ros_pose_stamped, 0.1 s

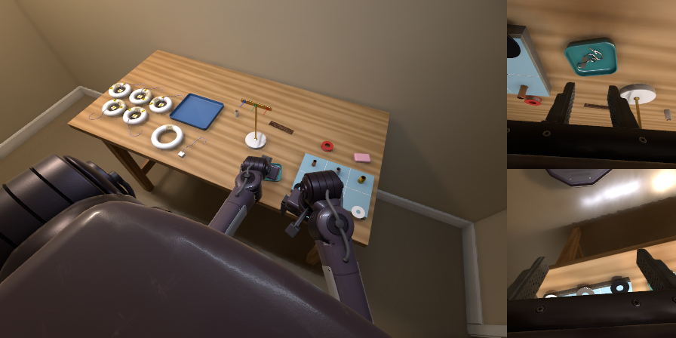R 372 49 225, 0 0 -100, 0 100 0, 110. L 541 260 108, 56 9 -82, -16 99 0, 40. Camera 113 40 843, 45 30 -84, 56 -83 0
right_pose: {position: {x: 0.3719, y: 0.0487, z: 0.2250}, orientation: {x: 0.000, y: -1.000, z: 0.001, w: 0.001}}
right_gripper: {position: 0.1100}
left_pose: {position: {x: 0.5415, y: 0.2597, z: 0.1083}, orientation: {x: -0.079, y: 0.951, z: 0.024, w: 0.299}}
left_gripper: {position: 0.0402}

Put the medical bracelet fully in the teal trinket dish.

right_pose: {position: {x: 0.3722, y: 0.0488, z: 0.2251}, orientation: {x: 0.000, y: -1.000, z: 0.000, w: 0.000}}
left_pose: {position: {x: 0.5256, y: 0.2563, z: 0.1235}, orientation: {x: -0.078, y: 0.951, z: 0.025, w: 0.299}}
